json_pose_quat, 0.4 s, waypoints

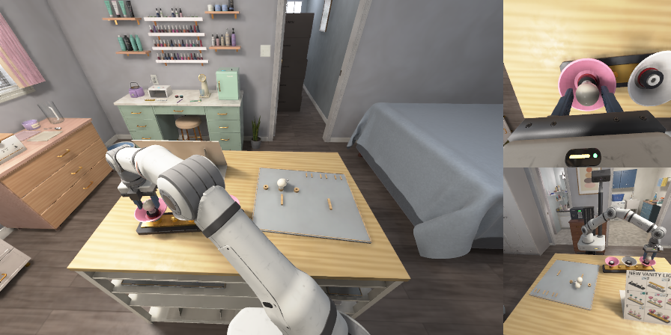R 462 563 949, 0 -1 -100, 9 -100 1, 53. Base. Camera 9 153 1514, 78 2 -63, 3 -100 0
{"arm": {"position": [0.462, 0.563, 0.949], "rotation": [0.003, 0.999, 0.046, 0.001], "gripper": 0.053}, "base": [0.000, 0.000, 0.000]}

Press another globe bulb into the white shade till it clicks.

{"arm": {"position": [0.468, 0.548, 0.988], "rotation": [0.003, 0.999, 0.032, 0.001]}}
